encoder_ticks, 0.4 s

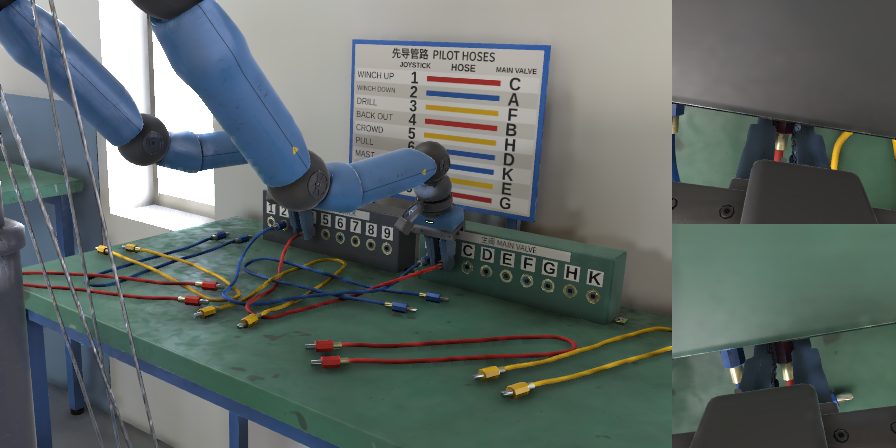R joints 8 31 65 3 -77 -8, 676 -292 57, 33 0 -94, 0 -100 0, 17. L joints -15 36 56 -4 -76 15, 675 68 54, 29 0 -96, 0 -100 0, 17. Torso joints 747. Base. Camera -578 -989 495, 77 59 -25, 62 -79 2
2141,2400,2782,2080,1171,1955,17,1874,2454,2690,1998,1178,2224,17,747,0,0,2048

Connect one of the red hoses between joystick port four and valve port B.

2137,2437,2717,2079,1210,1958,0,1877,2492,2618,1993,1225,2225,0,747,1,0,2048
